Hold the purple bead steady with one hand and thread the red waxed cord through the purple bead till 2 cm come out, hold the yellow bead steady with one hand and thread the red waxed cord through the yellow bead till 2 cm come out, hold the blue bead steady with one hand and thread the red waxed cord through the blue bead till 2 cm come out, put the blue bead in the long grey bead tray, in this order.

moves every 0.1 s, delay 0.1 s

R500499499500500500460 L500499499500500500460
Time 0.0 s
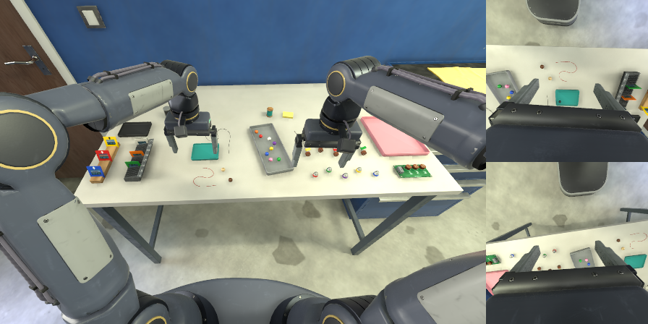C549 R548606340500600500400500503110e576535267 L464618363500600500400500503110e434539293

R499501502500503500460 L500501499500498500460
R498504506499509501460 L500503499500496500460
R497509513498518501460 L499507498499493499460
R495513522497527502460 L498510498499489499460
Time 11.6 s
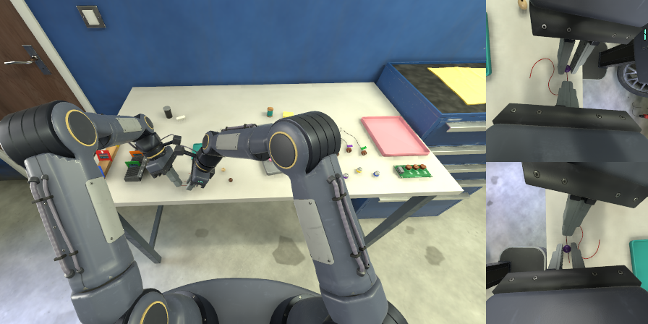C549 R451658358449586497494500600015e524560313 L444656358537589473495473404000e427555313

L504499499500497503500
hold
L501499499
hold
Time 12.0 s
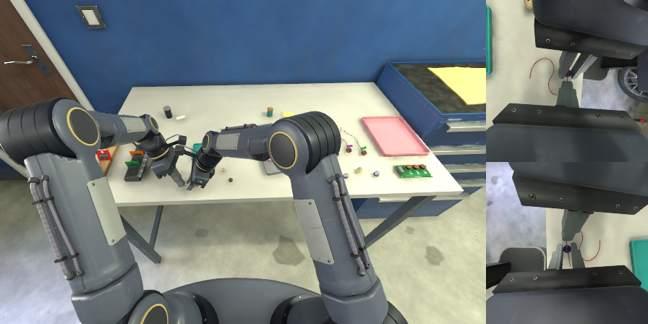C549 R451658358449586497494500600015e524560313 L446656358534591475502473404000e429553312

hold
R501500500501500499500 L501501499500500499500
R501502500501500497500 L501503500500500498500
R500504500500500496500 L501505500500500496500
R500505500500500495500 L500506500501500495500
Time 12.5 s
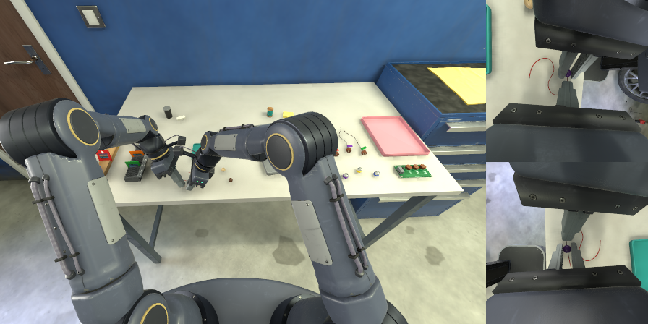C549 R451659359452588497494500600015e521561312 L446658359537589475501473404000e427555313

R501505500501500496500 L500505500501500496500
R501503500501500497510 L501503500500500497500
R501501499500500498509 L501501500500500498500
L501500499
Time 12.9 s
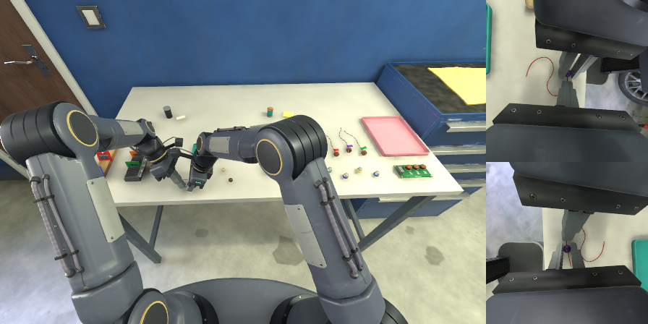C549 R451660359457590498494500600015e518562311 L446659359542588476500473404000e426557314

hold
hold
hold
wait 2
R503499500500500503500 L501499499502500500500
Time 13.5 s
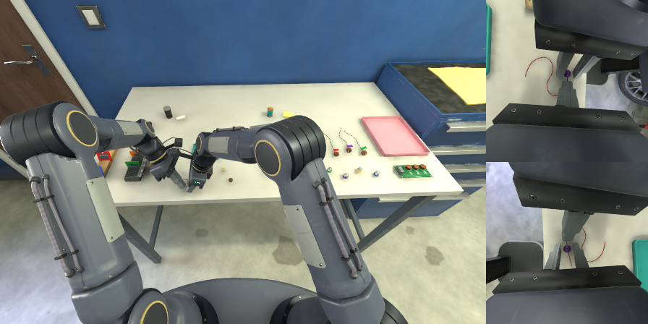C549 R451661359457590497494500600024e518562311 L446659359542587476500473404000e425556314

R505499500500500507500 L501500499505500501500
R508499500499500512500 L501500499508500501500
R509498500499500515500 L501500498511500501500
R510498500499500516500 L500500498513500501500
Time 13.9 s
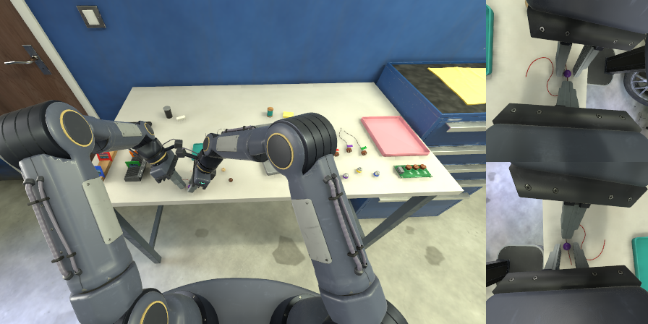C549 R454661359446584497494500600024e530563317 L446660359541590483500482402000e424553310

R510498499499500516500 L500500499513500501500
R508497500499500513500 L500500499509500501500
R506497500499500508500 L501499499506500500500
R503499499499500504500
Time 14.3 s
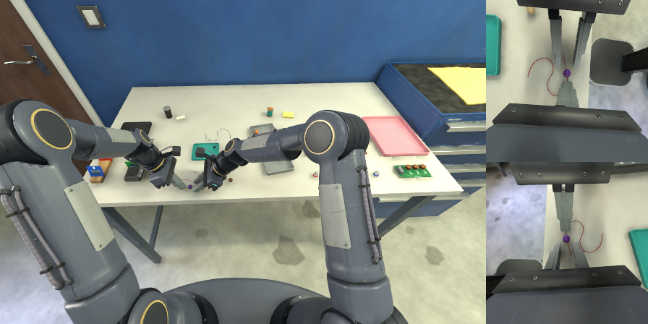C549 R457660360430571496494500600024e544567323 L446660359540592498500498400000e422550305

hold
hold
R501499500500500500476 L501499499500500501525
hold
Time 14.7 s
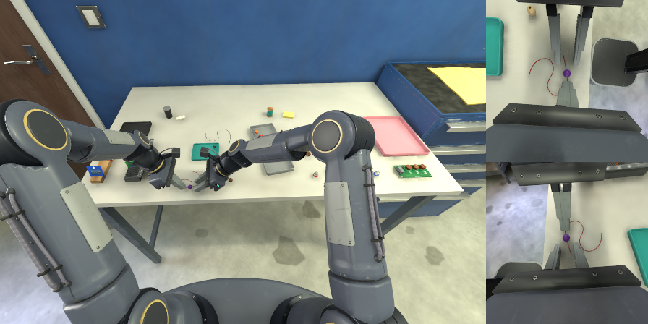C549 R457660360428569496494500600024e545568324 L446660359541591500500500400000e422550304

R501499499
hold
hold
hold
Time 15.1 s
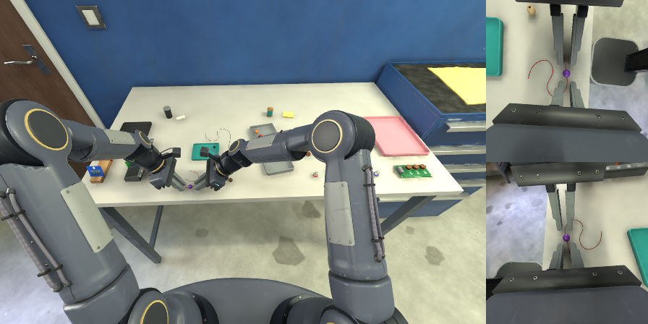C549 R457660360428569496494500600000e545568324 L446660359540592500500500400024e423549304

hold
hold
hold
L503500500
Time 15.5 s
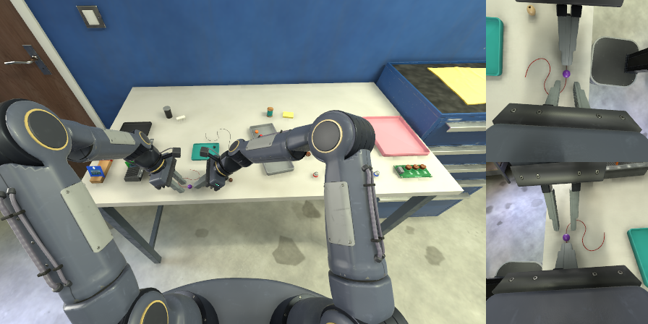C549 R457660360428569495494500600000e545568324 L446660359540592500500500400025e422549304

L506500500500499500500
L511500500500497501500
L514500501501496502500
L513500501501496501500
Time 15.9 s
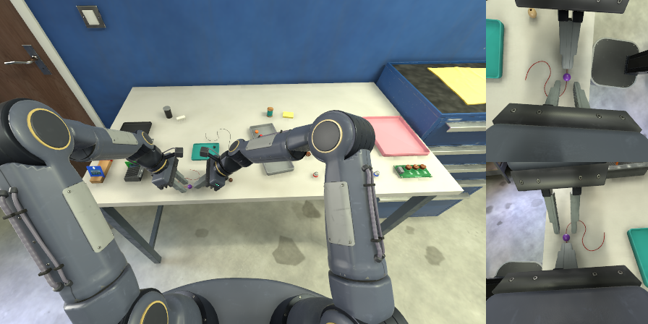C549 R457660360428569495494500600000e545568324 L449661359539592501503500400025e425549305

L510500500500497501500
L506500500
hold
L501499499
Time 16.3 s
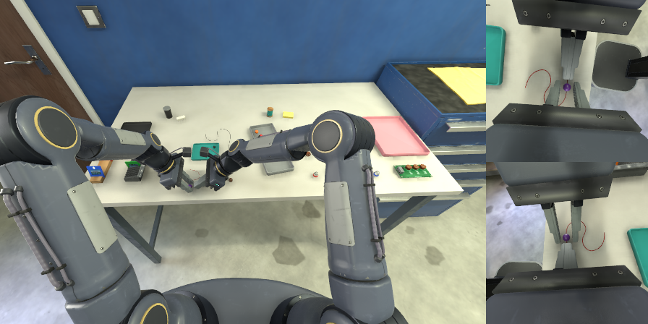C549 R457660360428569495494500600000e545568324 L453661359538593502506500400025e426549305

L501499499500500500487
L500499499
L500499499
hold
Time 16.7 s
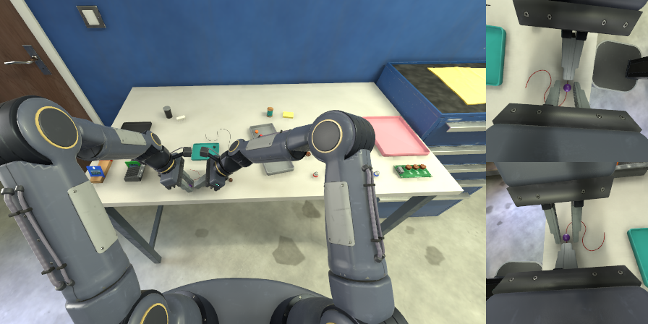C549 R457660360428569495494500600000e545568324 L453661359538593502506500400017e426549305

hold
hold
L497499499
L492499498
L486499498
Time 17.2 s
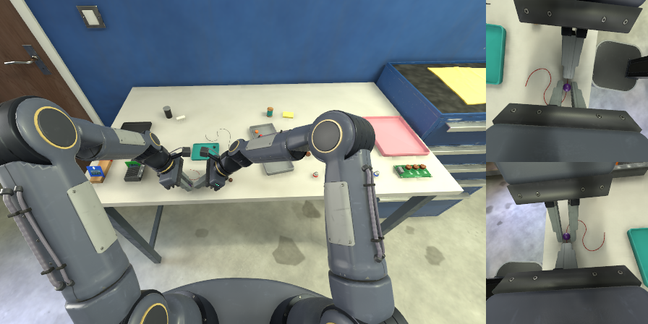C549 R457660360428569495494500600000e545568324 L451661359538593502506500400015e426549305

L481499498
L478499497
L479499497501499501500
L485499498
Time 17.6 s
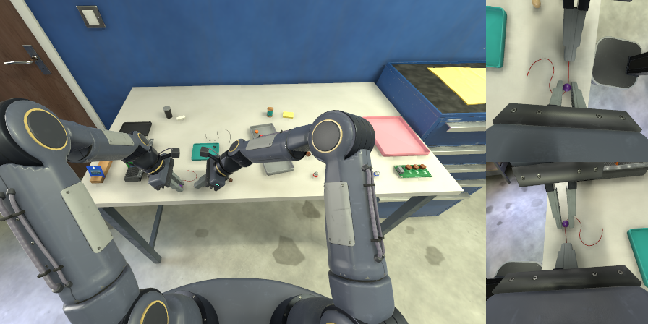C549 R457660360428569495494500600000e545568324 L442661359538593503507500400015e422549303

R501499499501500500520 L491499498500500500510
L496499499500500500509
hold
hold
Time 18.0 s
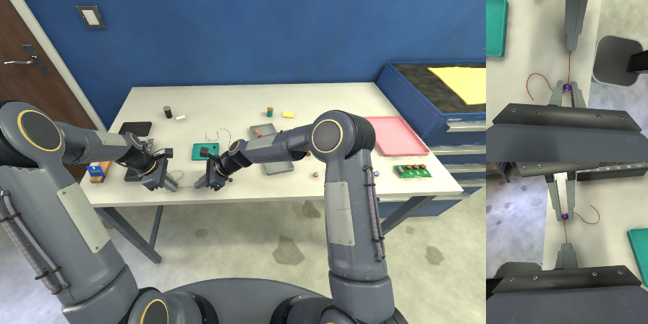C549 R457660360428570496494500600003e545568324 L439661359538593503507501400021e421549303

hold
hold
hold
hold
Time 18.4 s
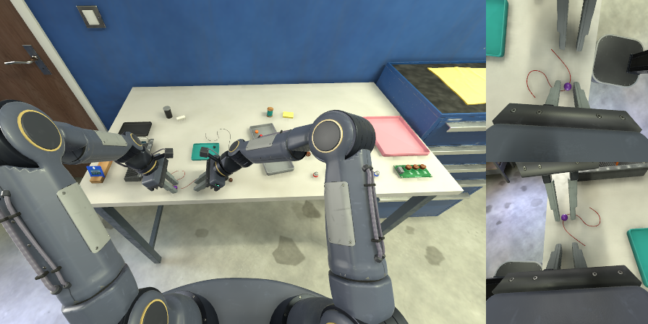C549 R457660360428570496494500600020e545568324 L439661359537593503507501400024e421549303

R503495500 L503499499500500501500
R506489501500499500500 L505500499500499502500
R515483506500498498500 L508500498499498502500
R525480512501497496506 L510499498499497503500
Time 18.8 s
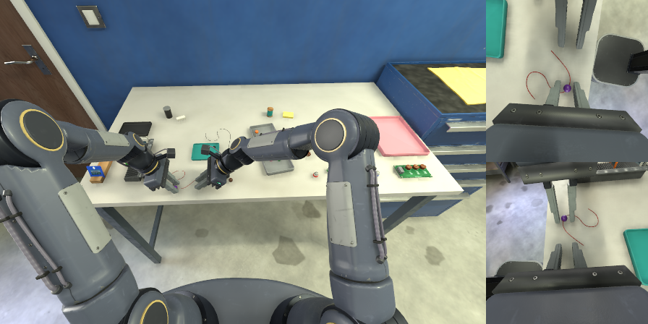C549 R461656361429570495493500600020e546565322 L441661358536593503508500400024e423548303

R534480519502496494500 L511499499500496504500
R541485524503495492500 L511500499500496504500
R545491526504493488500 L509500499500497503500
R547496529505491485500 L507500499499498503476
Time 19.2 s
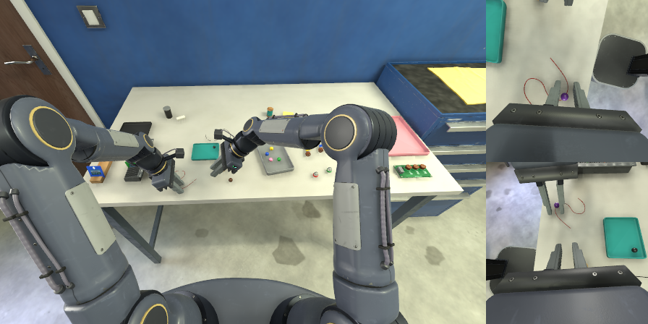C549 R478649371439579493485497599026e548561319 L445661358530595504514500401024e427547303

R547499530505489484500 L504499499
R548502530505489484500 L502499499
R549502531506489483500
R548502530506490483500
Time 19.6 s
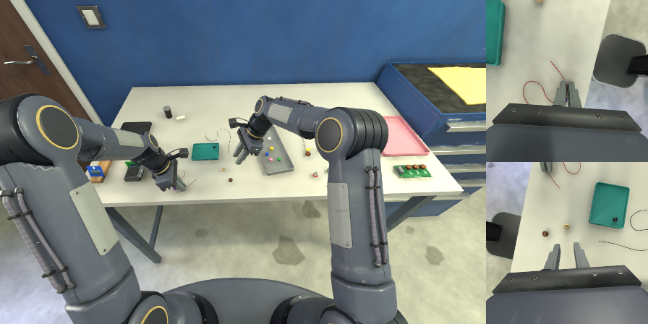C549 R499649385462592492468495595026e546564321 L446661358529596504515500401000e428546303

R549501532506490482500
R549501532506489482500
R544501529506490484500
R540501526505491486500
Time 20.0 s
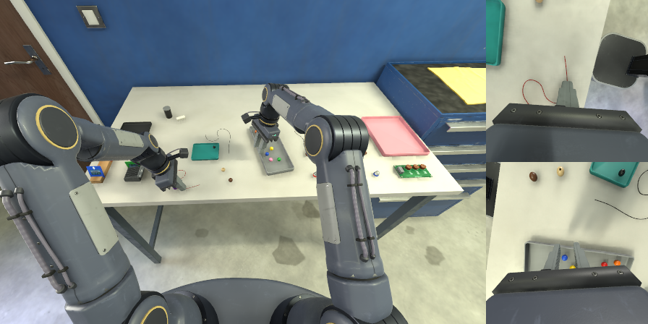C549 R520650398488599496453498588026e543572326 L446661358529596504514500401000e428546303

R528500518504494490500
R517500510502496494500
R507500503
R503500500501500499500
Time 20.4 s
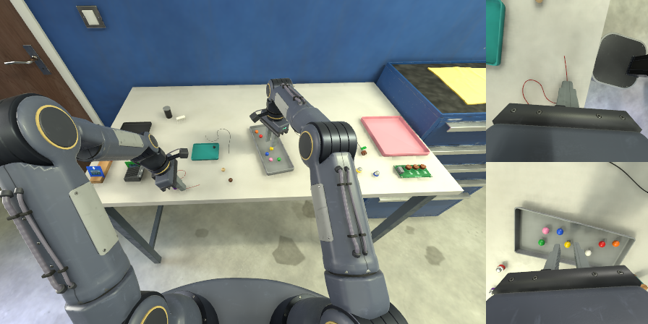C549 R528650404498600498447500585026e542577329 L446661358529596504514500401000e428546303

hold
hold
hold
hold
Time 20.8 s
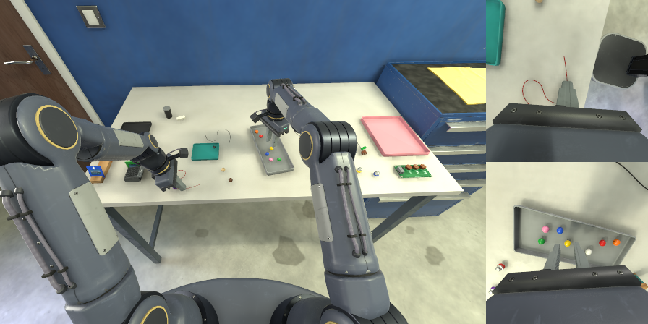C549 R528650404498600499447500585026e542577328 L446661358529596504514500401000e428546303

R500499499
R499499499
hold
hold
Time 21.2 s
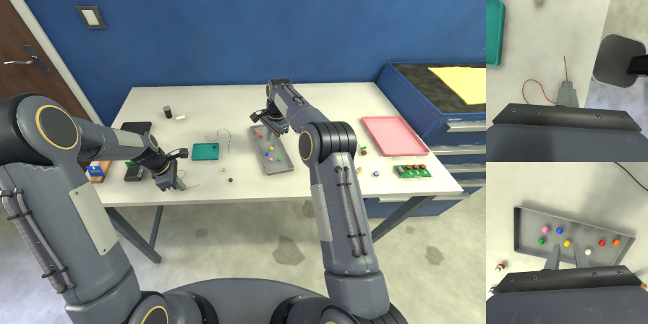C549 R528650404498600499447500585026e542577328 L446661358529596504514500401000e428546303

hold
R502502500499500502500 L501498499
R503505501498499503500 L502496499500500499500
R505509501497499505500 L503494499498502497500
R505512501497500506500 L502494500496505494500
